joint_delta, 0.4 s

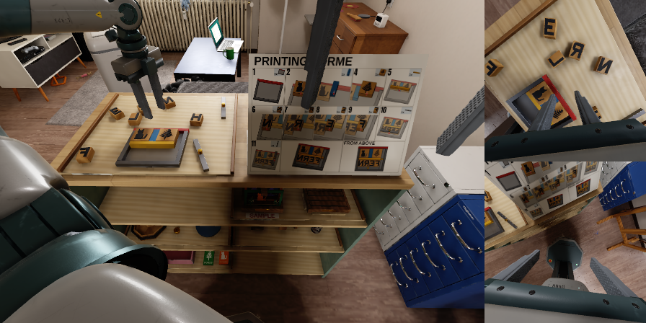R joints 127 11 -75 106 -49 98 -77, 360 43 333, 0 0 -100, 0 -100 0, 128. L joints -7 107 2 104 -74 82 -68, 450 600 79, -1 -1 -100, 99 15 -1, 48. Torso joints 626. Base. Camera 120 49 470, 56 38 -73, 56 -83 0

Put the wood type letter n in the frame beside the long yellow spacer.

R499500500499500500500500 L256623581272637401120500 B500500500
